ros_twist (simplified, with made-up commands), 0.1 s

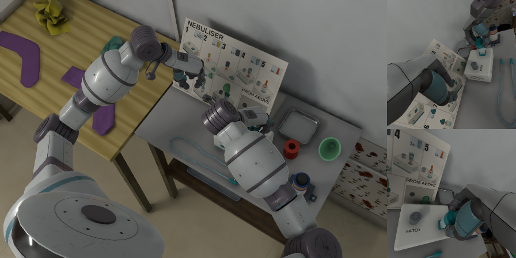R 672 156 949, -1 -2 -100, 95 -30 0, 44, tips 20 27 152, 31 90 154, 6 91 154. L 636 410 1007, 0 -1 -100, -82 57 0, 5, tips 21 -40 153, 24 -76 155, 9 -54 93. Base. Camera 170 -289 2220, 26 41 -88, 74 -66 -9

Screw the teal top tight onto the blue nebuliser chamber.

right_twist: {linear: {x: 0.000, y: 0.000, z: 0.000}, angular: {x: 0.00, y: 0.00, z: 0.00}}
right_gripper: {position: 0.060}
right_thumb: {thumb_x: -0.001, thumb_y: -0.053, thumb_z: 0.000}
right_index: {index_x: -0.011, index_y: 0.045, index_z: 0.000}
right_middle: {middle_x: 0.000, middle_y: 0.054, middle_z: -0.001}
left_twist: {linear: {x: 0.000, y: 0.000, z: 0.000}, angular: {x: 0.00, y: 0.00, z: 0.00}}
left_gripper: {position: 0.005}
left_thumb: {thumb_x: 0.000, thumb_y: 0.000, thumb_z: 0.000}
left_index: {index_x: 0.000, index_y: 0.000, index_z: 0.000}
left_middle: {middle_x: 0.000, middle_y: 0.000, middle_z: 0.000}
cmd_vel: {linear: {x: 0.000, y: 0.000}, angular: {z: 0.00}}
